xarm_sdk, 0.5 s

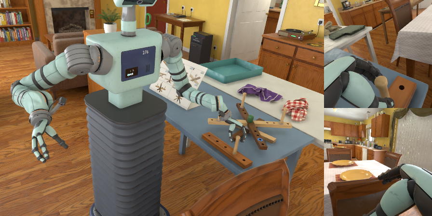R 272 -473 1111, 71 23 -66, 52 -81 28, 81, tips 13 -10 103, 18 89 104, 3 90 105. L 444 315 902, 40 -32 -86, -63 -78 0, 35, tips 13 -15 104, 20 -63 105, 5 -63 105. Base. Camera 932 -690 1606, -63 62 -47, 68 73 5
right.set_servo_cartesian([271.7, -472.7, 1111.3, 157.0, -44.2, 49.2])
right.set_gripper_position(850)
right.move_thumb(12.6, -10.3, 103.3)
right.move_index(17.8, 89.0, 104.3)
right.move_middle(3.4, 89.6, 105.3)
left.set_servo_cartesian([444.2, 314.9, 901.8, -179.9, -31.1, -38.8])
left.set_gripper_position(371)
left.move_thumb(12.6, -15.5, 104.5)
left.move_index(19.7, -63.2, 105.1)
left.move_middle(5.2, -63.4, 105.1)
base.move(0.0, 0.0, 0.0)

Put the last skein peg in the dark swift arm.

right.set_servo_cartesian([271.5, -472.6, 1111.4, 157.0, -44.2, 49.2])
left.set_gripper_position(113)
left.move_thumb(12.7, -28.5, 104.5)
left.move_index(19.7, -51.2, 105.1)
left.move_middle(5.2, -50.4, 105.1)
base.move(0.2, 0.0, 0.0)
